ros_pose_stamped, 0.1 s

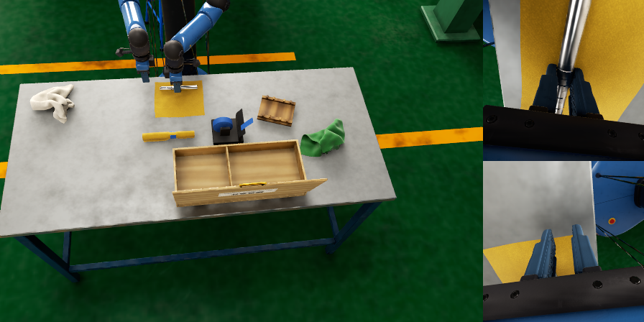R 349 -184 926, 0 0 -100, -100 7 0, 25. L 398 -57 897, 0 0 -100, 100 -7 0, 20. Base. Camera 1534 -88 2312, -46 15 -88, 18 98 8
right_pose: {position: {x: 0.3491, y: -0.1840, z: 0.9258}, orientation: {x: 0.683, y: -0.731, z: -0.001, w: 0.002}}
right_gripper: {position: 0.0245}
left_pose: {position: {x: 0.3981, y: -0.0575, z: 0.8969}, orientation: {x: -0.732, y: -0.681, z: -0.002, w: 0.001}}
left_gripper: {position: 0.0198}
base: {forward: 0.0000, left: 0.0000, turn_left: 0.000}

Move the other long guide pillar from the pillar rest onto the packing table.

right_pose: {position: {x: 0.3488, y: -0.1836, z: 0.9260}, orientation: {x: 0.683, y: -0.731, z: -0.001, w: 0.002}}
left_pose: {position: {x: 0.3988, y: -0.0567, z: 0.8847}, orientation: {x: -0.732, y: -0.681, z: -0.003, w: -0.001}}
left_gripper: {position: 0.0002}
base: {forward: 0.0000, left: 0.0002, turn_left: 0.000}
